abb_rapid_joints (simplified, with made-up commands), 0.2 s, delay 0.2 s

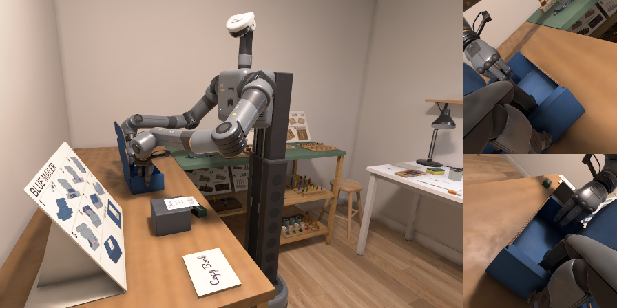R joints 22 40 -25 94 79 -81 -70, 514 -192 42, 4 -1 -100, -12 99 -2, 11, tips 17 30 123, 24 56 123, 6 58 123, -14 43 55. L joints 39 44 -59 104 77 -55 -39, 482 26 43, 3 -1 -100, 2 100 -1, 7, tips 19 -37 123, 25 -61 124, 6 -59 122, -14 -43 55. Torso joints 748. Base. Camera 552 1111 452, -37 -89 -25, -93 37 4
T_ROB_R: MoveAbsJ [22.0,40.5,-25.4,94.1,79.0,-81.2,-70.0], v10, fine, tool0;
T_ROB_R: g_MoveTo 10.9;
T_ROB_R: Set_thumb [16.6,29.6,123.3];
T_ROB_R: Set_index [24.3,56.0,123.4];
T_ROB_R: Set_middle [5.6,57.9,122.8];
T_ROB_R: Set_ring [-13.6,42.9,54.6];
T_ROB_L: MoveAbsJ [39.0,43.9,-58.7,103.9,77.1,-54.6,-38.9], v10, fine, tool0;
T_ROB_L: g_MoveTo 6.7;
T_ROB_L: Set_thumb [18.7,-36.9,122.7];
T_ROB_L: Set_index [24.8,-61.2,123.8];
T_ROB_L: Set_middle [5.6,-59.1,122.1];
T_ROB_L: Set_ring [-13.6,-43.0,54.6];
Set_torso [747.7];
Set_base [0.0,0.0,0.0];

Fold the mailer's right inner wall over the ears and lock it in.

T_ROB_R: MoveAbsJ [23.0,39.4,-26.1,90.5,79.5,-81.1,-71.4], v80, fine, tool0;
T_ROB_R: g_MoveTo 0.0;
T_ROB_R: Set_thumb [17.7,39.1,121.2];
T_ROB_R: Set_index [24.3,55.9,123.4];
T_ROB_R: Set_middle [5.6,58.1,122.9];
T_ROB_R: Set_ring [-13.5,42.8,56.4];
T_ROB_L: MoveAbsJ [38.9,42.2,-59.5,100.1,78.9,-54.8,-41.0], v80, fine, tool0;
T_ROB_L: g_MoveTo 0.0;
T_ROB_L: Set_thumb [19.8,-60.4,112.5];
T_ROB_L: Set_index [23.5,-49.9,119.9];
T_ROB_L: Set_middle [5.6,-53.5,119.5];
T_ROB_L: Set_ring [-13.6,-43.0,56.1];
Set_torso [746.0];
